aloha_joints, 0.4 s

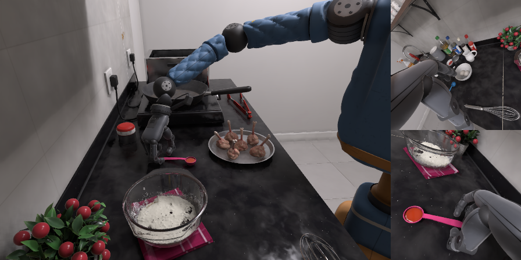R joints 40 78 -63 68 123 -40 -34, 443 -579 4, -11 23 -97, 99 10 -9, 13, tips 17 26 108, 26 66 109, 6 44 75, -13 40 67. L joints 108 4 -78 83 67 -97 76, 520 -58 368, 0 0 -100, -100 0 0, 96, tips 17 13 122, 29 -106 123, 6 -107 125, -18 -107 121. Torso joints 447. Camera 852 -101 429, -67 -58 -46, -65 76 -1
[1.886, 0.063, -1.367, 1.446, 1.174, -1.690, 1.322, 1.00, 0.017, 0.013, 0.122, 0.029, -0.106, 0.123, 0.006, -0.107, 0.125, -0.018, -0.107, 0.121, 0.702, 1.367, -1.091, 1.190, 2.143, -0.706, -0.591, 0.13, 0.017, 0.026, 0.108, 0.026, 0.066, 0.109, 0.006, 0.044, 0.075, -0.013, 0.040, 0.067, 0.447]

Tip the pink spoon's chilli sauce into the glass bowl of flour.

[1.886, 0.062, -1.367, 1.443, 1.174, -1.689, 1.321, 1.00, 0.017, 0.013, 0.122, 0.029, -0.106, 0.123, 0.006, -0.107, 0.125, -0.018, -0.107, 0.121, 0.689, 1.346, -1.088, 1.163, 2.153, -0.699, -0.615, 0.13, 0.018, 0.026, 0.108, 0.026, 0.066, 0.109, 0.006, 0.044, 0.075, -0.013, 0.040, 0.067, 0.447]
